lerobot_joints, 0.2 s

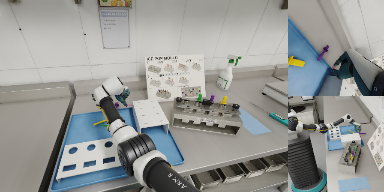R joints 63 -5 43 -32 -71 8, 719 -264 967, -6 -39 -92, 98 -18 1, 0, tips 15 36 124, 16 57 126, 6 44 66, -10 42 59, -22 41 53. Torso joints 326. Base. Head -28 31. Camera 98 -45 1447, 73 -40 -55, -47 -88 2
{"j1.pos": 63.4, "j2.pos": -5.5, "j3.pos": 43.3, "j4.pos": -31.6, "j5.pos": -71.0, "j6.pos": 8.0, "grip.pos": 0, "thumb_x.pos": 15.2, "thumb_y.pos": 36.3, "thumb_z.pos": 124.2, "index_x.pos": 15.9, "index_y.pos": 57.0, "index_z.pos": 125.8, "middle_x.pos": 6.5, "middle_y.pos": 43.8, "middle_z.pos": 66.1, "ring_x.pos": -9.8, "ring_y.pos": 42.1, "ring_z.pos": 58.6, "little_x.pos": -21.8, "little_y.pos": 41.2, "little_z.pos": 53.3, "t1.pos": 326.1, "forward.pos": 0.0, "left.pos": 0.0, "turn_left.pos": 0.0, "pan.pos": -27.9, "tilt.pos": 30.5}

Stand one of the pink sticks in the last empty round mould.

{"j1.pos": 67.4, "j2.pos": -5.8, "j3.pos": 35.7, "j4.pos": -34.6, "j5.pos": -70.0, "j6.pos": 14.2, "grip.pos": 0, "thumb_x.pos": 15.9, "thumb_y.pos": 42.9, "thumb_z.pos": 122.4, "index_x.pos": 16.8, "index_y.pos": 50.2, "index_z.pos": 123.8, "middle_x.pos": 6.4, "middle_y.pos": 43.7, "middle_z.pos": 66.5, "ring_x.pos": -9.9, "ring_y.pos": 41.4, "ring_z.pos": 58.9, "little_x.pos": -21.2, "little_y.pos": 40.4, "little_z.pos": 54.0, "t1.pos": 326.1, "forward.pos": -0.1, "left.pos": 0.1, "turn_left.pos": 0.0, "pan.pos": -27.9, "tilt.pos": 30.5}
